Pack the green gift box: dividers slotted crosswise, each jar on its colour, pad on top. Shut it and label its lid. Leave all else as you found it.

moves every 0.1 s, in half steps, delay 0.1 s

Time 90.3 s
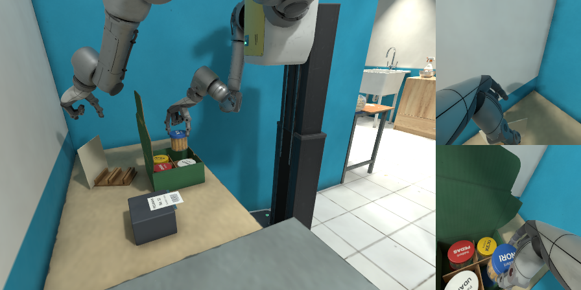C523 R460576466494599484409501541042t512511634i516590635m507549568r489547561e518562537 L382555453502586551599493508049t511494634i516404636m507453580r489457571e470462387

Rt500517498 L491572480496492497500
Rt500518498 L499560492
Rt500518498 L504544499
Rt500518498 L504522501
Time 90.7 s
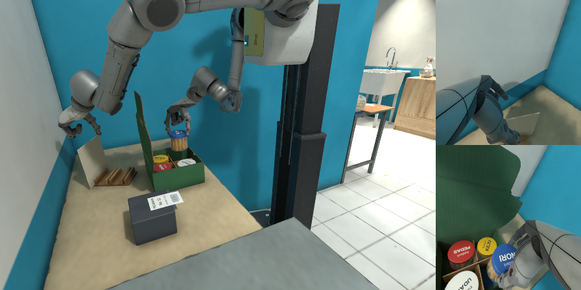C523 R459576466494598484409501541042t512511634i516590635m507549568r489547561e518562537 L379568449502586550599491512049t511494634i516404636m507453580r489457571e469475391

Rt500517498
Rt500517498
Rt500517498
Rt500518499
Rt499518499
Rt499518499 L504498503
Rt499518498
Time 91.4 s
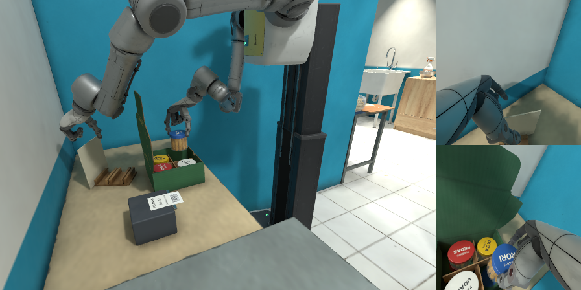C523 R459576466494598484409501541042t512511634i516590635m507549568r489547561e518562538 L379571449502587550599491513049t511494634i516404636m507453580r489457571e469478391

Rt499518498
Rt499518498 L504498503
Rt499517498
Rt499517498 Lt500501500i500499500
R502510502t499518498 Lt500497500i500502500
R500528502t499518498 Lt501494500i500506500
R500544502t499518498 Lt501491500i500509500
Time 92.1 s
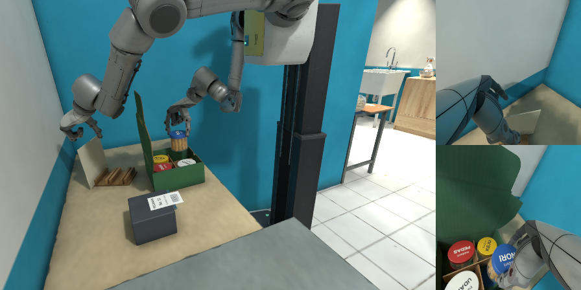C523 R459577466494598484409501541042t512511634i516590635m507549568r489547561e518562538 L380572449502587550599491513049t511493634i516404636m507453580r489457571e469478391

R502554502t499518498 Lt501490500i500510500
R503558505t499517498e505502517 Lt501490500i500510500
R504558503t499517498e501502516 Lt501492500i500505500
R502548502t499518498 Lt501494500i500505500
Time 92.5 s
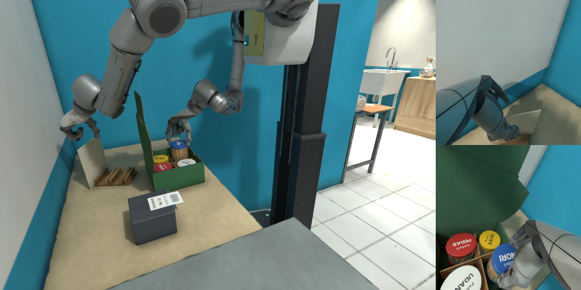C523 R459589466494599484409501541042t512511634i516590635m507549568r489547561e521562541 L380571449502587550599491513031t513482634i516416636m507453580r489457571e469478391

R502534502t499518498 Lt500499500i500504500
R502526502t499518498 Lt500499500
R502522502t499518498 Lt500497499i501506499
R502514502t499518498 Lt500499500i500501500
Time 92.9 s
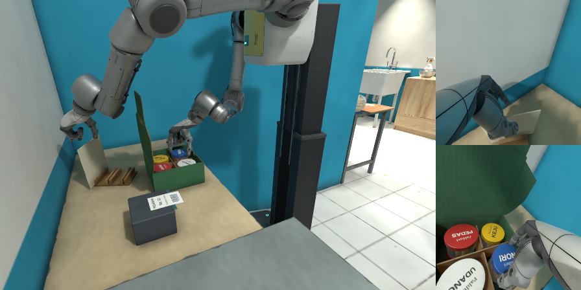C523 R459597466494599484409501541042t512511634i516590635m507549568r489547561e522563543 L380572449502587550599491513024t514477634i516421636m507453580r489457571e469478391

Rt499518498
Rt499517498
Rt499517498
R502498502t499516499i501485499 Li500502500
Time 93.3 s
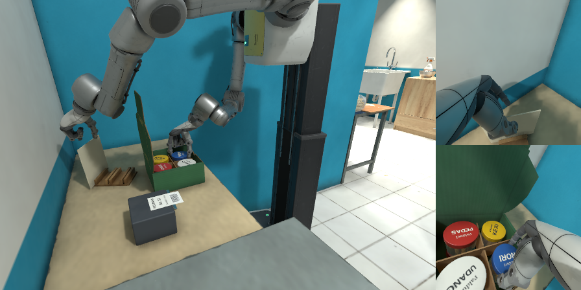C523 R459600466494598484409501541042t512511634i516590635m507549568r489547561e522563543 L380572449502587550599491513023t514476634i516422636m507453580r489457571e469478391

Rt500507500i501493500 L504508503t501496500i500506500
Rt500499500i500501500 L504520503t501495500i500507499
L502528502t501495500i500507499
L502528500t501496500i500506500
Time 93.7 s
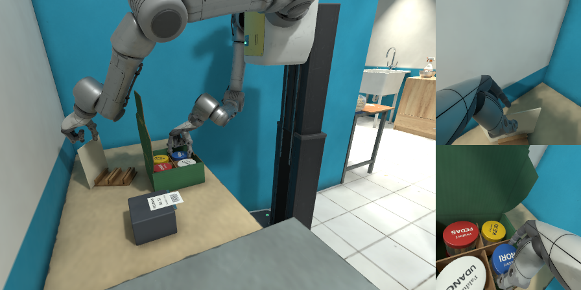C523 R459600466494598484409501541044t512509634i517591636m507549568r489547561e522563543 L380575449502587550599491512016t515473634i517428635m507453580r489457571e470480391

R502482500t500499500i500501500 L504518501t501496500
R502460500t500498500i500502500 L504506503t500496500i500505500
R502444502t500497500i500503500e485496491 Lt501496500i501506500
R499434504499500496500i500504500m500499505r500498505e482496489 Lt501496500i501506500
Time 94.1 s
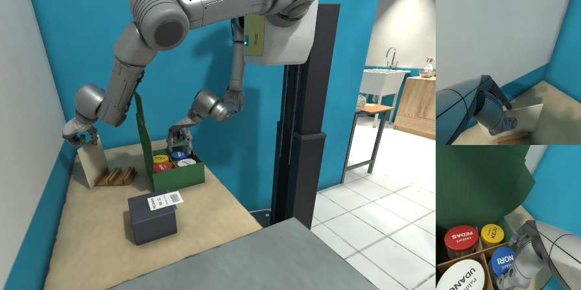C523 R459594466494598484409501541047t512508634i516593635m507549568r489547561e522563543 L380578449502587550599491512008t515468634i517435636m507453580r489457571e470485392

R488438508492496486500m500499506r500497507e481496491 Lt501496500i501506500
R473450514483494479500i500501500m500500506r500497507e478496496 Lt501496500i501506500
R459462523480494474500m500500506r500499505 Lt501496500i501506500
R452470530479494472500m500500506r500500504 Lt501496500i500504499
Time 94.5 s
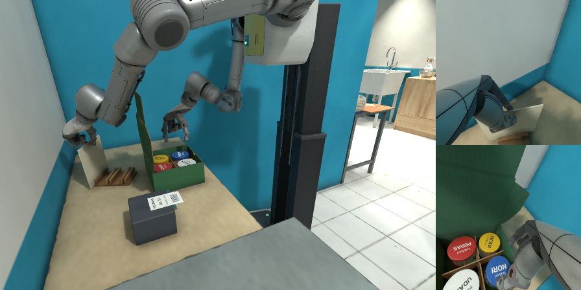C523 R456582468506597475409515538050t511506634i516596635m507548574r489543568e518562541 L380578449502587550599491513000t516463634i518442636m507453580r489457571e470485392

R447474535476494473500e453490524 Lt501496500
R444472541476494475500m500500502e430486551 Lt500498499i500502499
R448460552473496479500e422480574 Lt501492497i501505498m500500499r500500499
R457444561473496483500e432476586 Lt502486495i502510496m500500496r500500497
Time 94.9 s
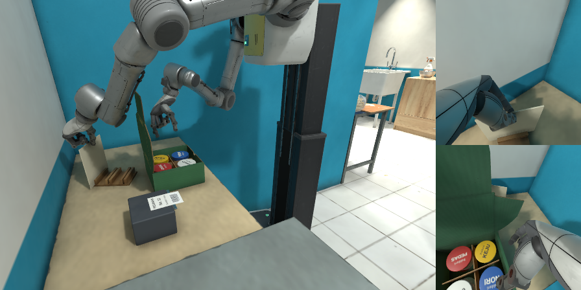C523 R444576475526587459413540528049t511506634i516596635m507548580r489543571e509560547 L380578449502587550599491513000t516462635i518447635m507453580r489457571e470485392

R462432564473496493500e459480574 Lt502483495i502511496
R466426565475498506500e484488558 Lt502484495m500500497r500500497
R457442559479500517500 Lt501485495m500500497r500500497
R441468546485500526500 Lt501485495m500500497r500500497
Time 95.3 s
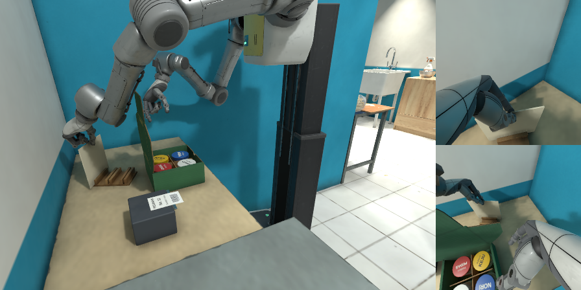C523 R435561488529577444413545518049t511506634i516596635m507547580r489543571e500556563 L380578449502587549599491513000t517461634i519448635m507453576r489457568e470485392

R433492533488498532500 L502482500t501485495m500500497r500500497
R435508521492498535500 L502462498t501485495m500500497r500499497
R443516510496500536500 L515442484t502485495m500500497r500499497
R451522502497500538500 L531430463t502485495m500500497r500499497
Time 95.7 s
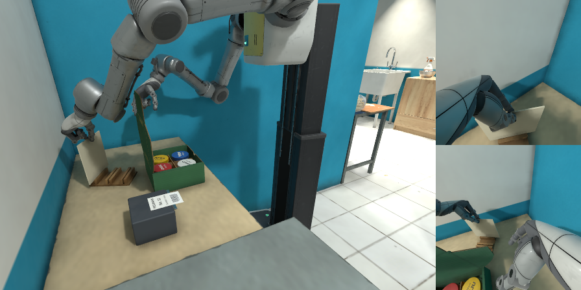C523 R420560494512578438404525513049t511506634i516596635m507547580r489543571e501555572 L380573449501587549599491513000t517461634i519447635m507453572r489456564e470481391

R466524484500500535500 L545434439t502485495m500499497r500499498
R484526465505502531500 L556444425t502485495
R502522456504502521500 L561454417t502485495r500498499
R514516456 L566460416500500498500
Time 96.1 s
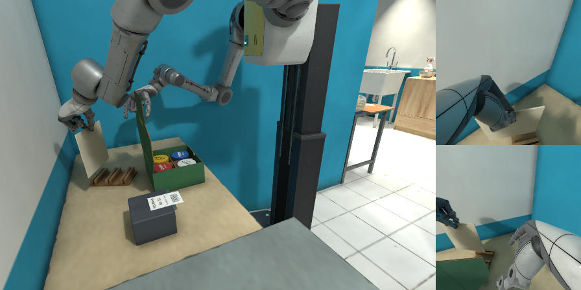C523 R413564491495579438401504513049t511506634i516596635m507547580r489543571e506557570 L388561438501587549599492513000t517461634i519447635m507452568r489455561e477469376

R513510472 L567462418
R508504489 L569462419e558448447
L571464421e561448452
L572464423e565456455
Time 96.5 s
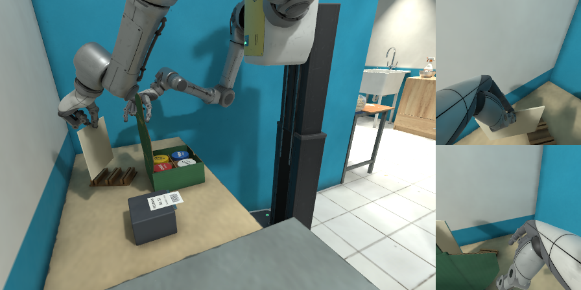C523 R415567485492579439401500513049t511506634i516596635m507547580r489543571e508559565 L404551417500587549599492514000t517461634i519447635m507452568r489453560e492459361

R502498502 L574466424e570456458
L576466426498500498500e574456462
L582466429497498504500e595476454
L585464432496496513500e619500448
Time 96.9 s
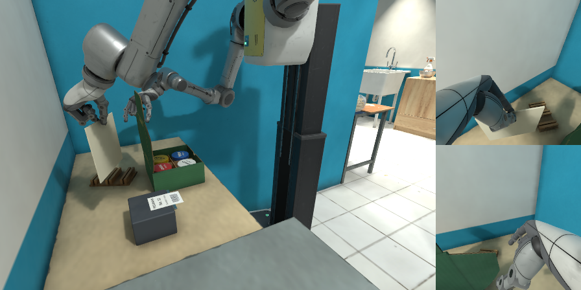C523 R414567485492579439401500513049t511506634i516596635m507547580r489543571e508559565 L419544401500587549599492514000t517461634i519447635m507452568r489453560e509450351

L590466437497494520500
L591468443496494522500
L579470453497496518500
L562478468498496514500
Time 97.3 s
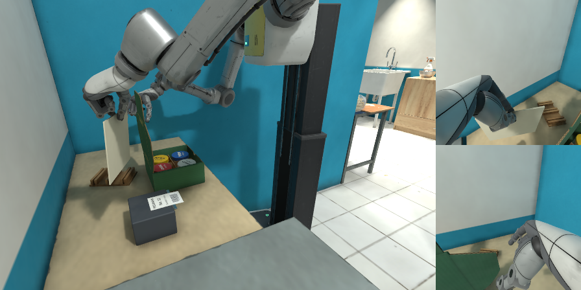C523 R415567485492579439401500513049t511506634i516596635m507547580r489543571e508559565 L438536387485588545598507519000t517461634i519447635m507452568r489453560e538453340

L550484480498496512500
L548484482498496510500
L547486484498498510500
L545488488498498510500
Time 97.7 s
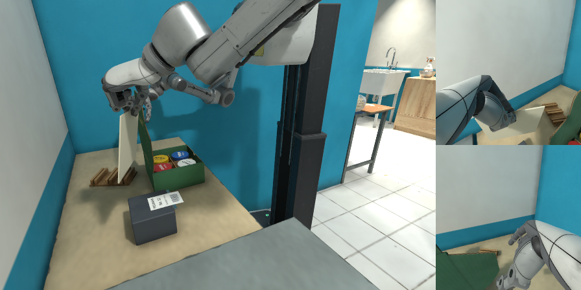C523 R414567485492579439401500513049t511506634i516596635m507547580r489543571e508559565 L448532381476587542596516522000t517461634i519447635m507452568r489453560e557455338

L542490491499498508500
L540490495501498508500
L538490494501498508500
L540490495499498508500
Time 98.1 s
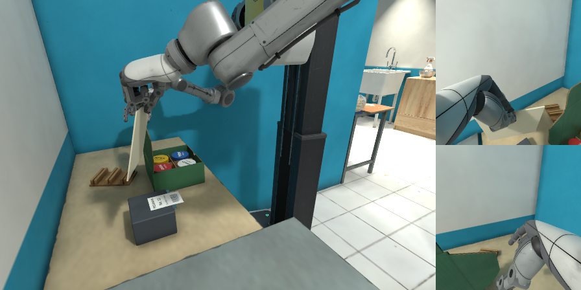C523 R415567485492579439401500513049t511506634i516596635m507547580r489543571e508559565 L457530379469586541595523523000t517461634i519447635m507452568r489453560e570457339

L548492502498498510500
L557492508498496512500
L563492511498496512500
L566496520498496514500t502484494i501510496
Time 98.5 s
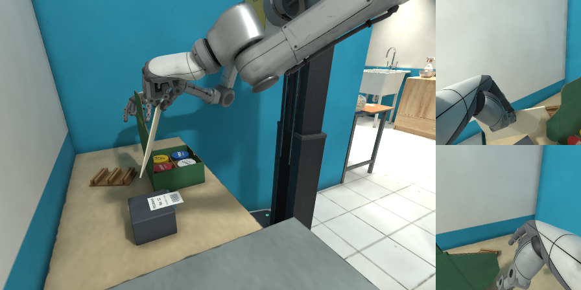C523 R414567485492579439401500513049t511506634i516596635m507547580r489543571e508559565 L465529379463584539593529524000t517461634i519447635m507452568r489453560e584462341

L572508543497494518500e590562532
L571520569496494522500e586584540
L553532589496494524500e560604539
L531540599496494524500
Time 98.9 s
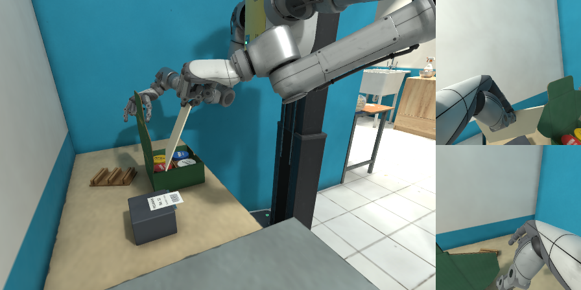C523 R415567485492579439401500513049t511506634i516596635m507547580r489543571e508559565 L481532390449579534586544528000t517461634i518447635m507452568r489453560e603475348

L515546602496494524500
L504550602496494524500e509650563
L498552601496494522500e504650580
L494554601496494522500e503642596
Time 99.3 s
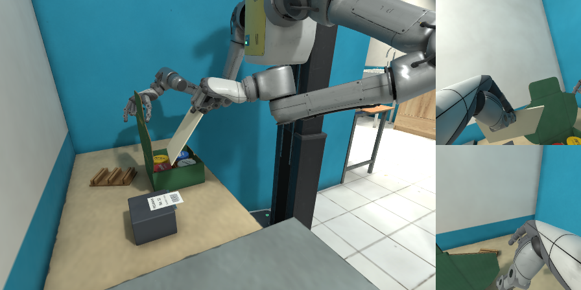C523 R414567485492579439401500513049t511506634i516596635m507547580r489543571e508559565 L483540408435571528576558530000t517461634i518447635m507452568r489453560e609504360

L491556600496496522500e498626603
L486556601496496522500e485604595
L485558599496496522500e470586580
L481562596496496522500e458574568
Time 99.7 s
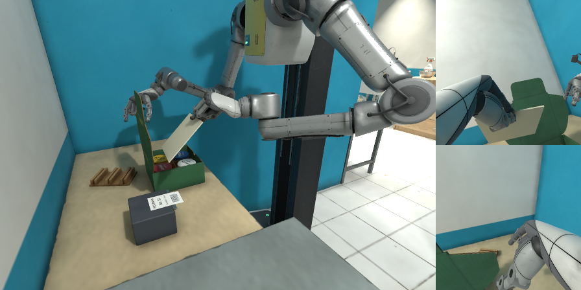C523 R415567485492579439401500513049t511506634i516596635m507547580r489543571e508559565 L480553432420557520561573532000t517461634i518447635m507452568r489453560e608533382

L479562594496496522500e446568562
L480560588497496520500
L483556574497496516500
L488548559498498514500
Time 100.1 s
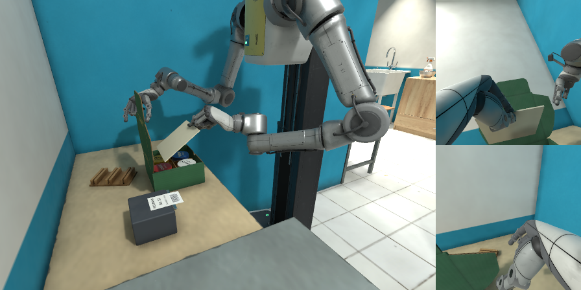C523 R414567485492579439401500513049t511506634i516596635m507547580r489543571e508559565 L475566452411543515546583532000t517461634i518447635m507452568r489453560e598548397

L493542541498500510500
L495534526499500506500
L498518510
hold
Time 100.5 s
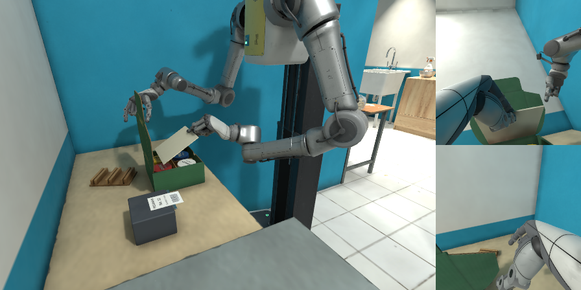C523 R414567485492579439401500513049t511506634i516596635m507547580r489543571e508559565 L473574460408537513539586532000t517461634i518447635m507452568r489453560e589554404

hold
L502498500
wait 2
L500500498
hold
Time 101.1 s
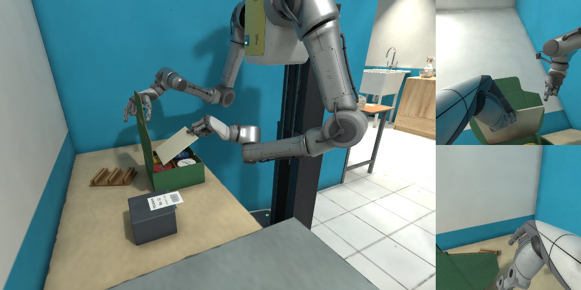C523 R414567485492579439401500513049t511506634i516596635m507547580r489543571e508559565 L473574460408537513540586532000t517461634i518447635m507452568r489453560e589554404

hold
L490510496500500502500
L481522493499500504500
L479524490499500504500
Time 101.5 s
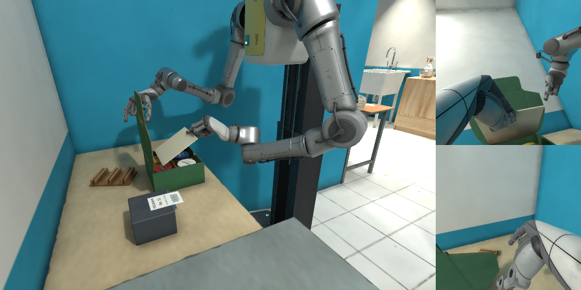C523 R415567485492579439401500513049t511506634i516596635m507547580r489543571e508559565 L472575459408537513539586531000t517461634i518447635m507452568r489453560e588555403

L483522493499500504500
L490520496
L498518500
L502510500
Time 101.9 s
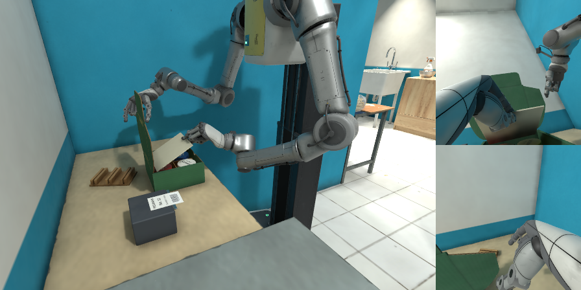C523 R414567485492579439401500513049t511506634i516596635m507547580r489543571e508559565 L467580457407534513537588531000t517461634i518447635m507452568r489453560e582556403

hold
hold
Rt500501500i500498500 L504506501500500502500t501488496i501507498
Rt501505500i500495500 L508512499499500504500t500496499i500502499
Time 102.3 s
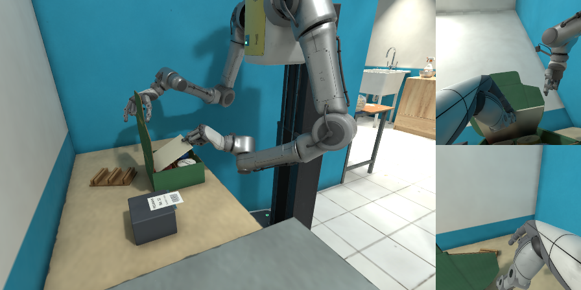C523 R415567485492579439401500513049t511506634i516596635m507547580r489543571e508559565 L468582457407534513537588531000t517461634i518447635m507452568r489453560e581556403

Rt501508500i500492500 L508512501497500504500t500501500i500499500
Rt502510500i500490500 L506508501
Rt502511500i500490500 L504508501506500489500t500501500e516500511
Rt502509500i500489500 L504510501513500474500t500501500i500500501
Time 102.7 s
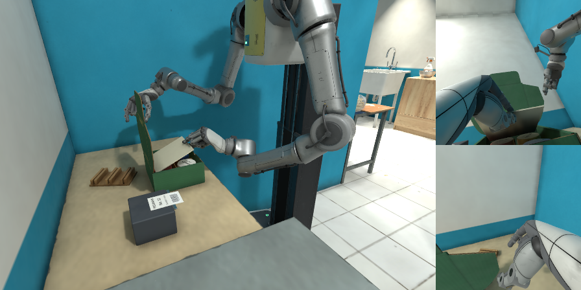C523 R414567485492579439401500513038t513514634i516587636m507547580r489543571e508559565 L469584457406532513535589530000t516462634i518445635m507452568r489453560e580557403

Rt501508500i500490500 L506512501514500466500t500503500i500498501
Rt501507500i500495500 L504514501514500466500t499507500i499493501m500501503r500501503
Rt499497500i500498500 L502516500516500466500t499509500i498486501m500501507r500501506
Rt500503499i501492498m500500499r500500499 L500518500516498464500t499507500i498485501m500502508r500501506
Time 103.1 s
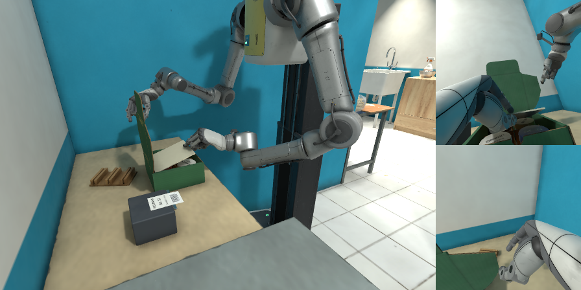C523 R415567485492579439401500513021t514525634i517576636m507547580r489543571e508559565 L469588457416551517554575539002t516466634i518443636m507452569r489454561e588555406

Rt500501500i500498500m500500501r500500501 L500518498514498464500i499492499m500500507r500501506
Rt500504500r500500501 L502518500514500464500m500500502r500502505
Rt500501500i500501500m500500501r500500501 L504510501514500468500t500501500i500501499m500500502
Rt500507499i500493498m500500498r500500498 L506500501513498472500m500500502r500501502
